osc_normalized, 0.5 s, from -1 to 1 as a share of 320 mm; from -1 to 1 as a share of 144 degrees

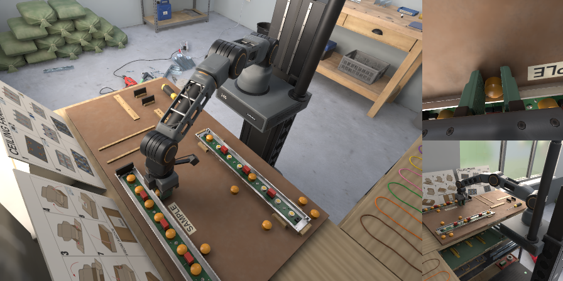R 651 202 34, 0 0 -100, 0 100 0, 25. Base. Camera 850 581 680, -50 -50 -71, -77 64 9

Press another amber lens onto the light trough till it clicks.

[-0.001, -0.001, 0.039, 0.000, 0.000, 0.000, 1.00, 0.000, 0.000, 0.000]
